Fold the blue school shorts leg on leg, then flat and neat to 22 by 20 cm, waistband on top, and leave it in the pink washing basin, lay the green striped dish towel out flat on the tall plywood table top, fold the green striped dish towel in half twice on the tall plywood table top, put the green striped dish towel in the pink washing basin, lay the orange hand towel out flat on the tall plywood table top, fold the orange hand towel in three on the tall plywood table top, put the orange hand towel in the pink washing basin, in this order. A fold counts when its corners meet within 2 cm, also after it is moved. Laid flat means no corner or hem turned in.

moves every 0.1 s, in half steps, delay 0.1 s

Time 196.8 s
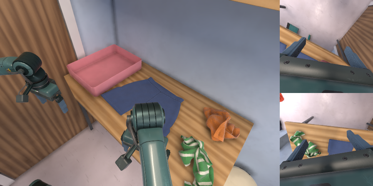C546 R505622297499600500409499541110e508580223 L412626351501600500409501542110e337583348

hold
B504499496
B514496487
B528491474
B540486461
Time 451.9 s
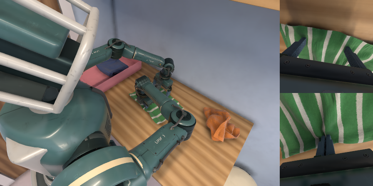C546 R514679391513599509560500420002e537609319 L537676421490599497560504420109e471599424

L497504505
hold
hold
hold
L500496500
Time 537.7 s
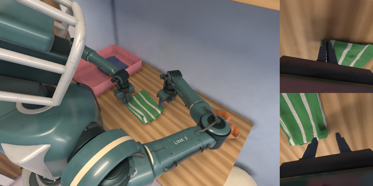C546 R538665386494599509583500556051e556600308 L483677400506600504583493556004e416603432

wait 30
L500492500500500500504
L502482501500500500505
L503478502
L502480504499500502507
L509486508
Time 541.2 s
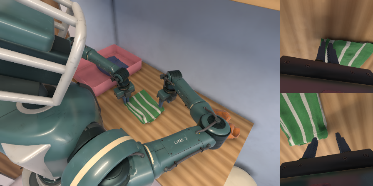C546 R538665386494599509583500556051e556600308 L483673400506600504583493556012e416601432

L516492512498498503507
L524496514498498503500
L529498517496498502506
L532498521498498503500
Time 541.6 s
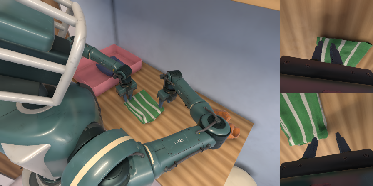C546 R538665386494599509583500556051e556600308 L487672402503600503582496557026e419601432

L533498522498500503506
L531498519498500503500
L524502514498498503500
L514508511
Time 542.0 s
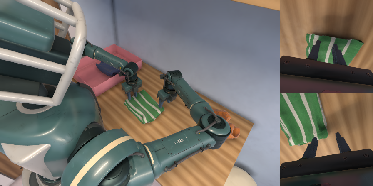C546 R538665386494599509583500556051e556600308 L494671406501600501582499557034e424601430

L509516508
L506522506500500500500
L503524502
L502516501
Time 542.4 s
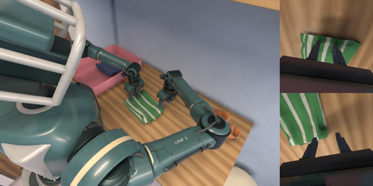C546 R538665386494599509583500556051e556600308 L496675408500600500582500558034e426603430

hold
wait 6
L500502500
L500504500
hold
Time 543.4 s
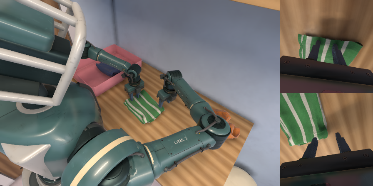C546 R538665386494599509583500556051e556600308 L496676408500600500582500558034e426604430

hold
L500504500
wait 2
L500504500500500500496
L498504499
L497504498500500500491
L495504497500500500495
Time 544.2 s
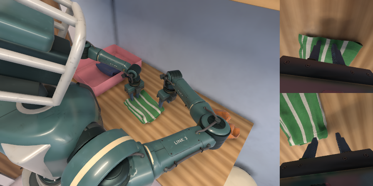C546 R538665386494599509583500556051e556600308 L496676408500600500582500558024e426604430

L495504497
L495504497
L495504497499500502496
L495504497
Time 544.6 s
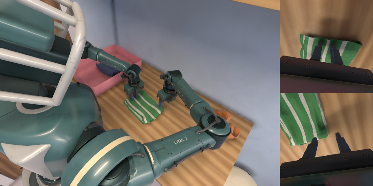C546 R538665386494599509583500556051e556600308 L495676407500600500582500558023e425604430

hold
hold
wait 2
L497504498500500500504
hold
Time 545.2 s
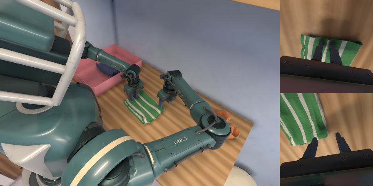C546 R538665386494599509583500556051e556600308 L495676407500600500582500558023e425604430

L495506497500500500505
L495504497
L493504496497500501505
hold
